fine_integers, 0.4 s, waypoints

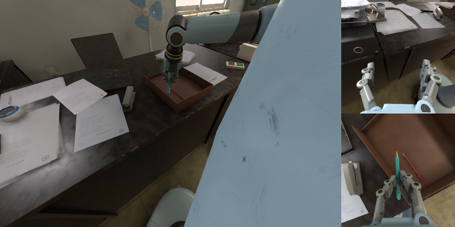R 368 -500 112, 26 -20 -94, -84 -53 -12, 8. L 435 324 62, 55 -68 -49, -76 -65 6, 104. Camera 111 -69 420, 34 -58 -74, -87 -50 0
36781,-50008,11199,26660,-14946,5119,756,43454,32441,6219,21704,-9529,12286,10400

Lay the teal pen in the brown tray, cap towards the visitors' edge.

36084,-51292,7750,29836,-8723,1253,0,43461,32449,6211,21702,-9531,12288,10400
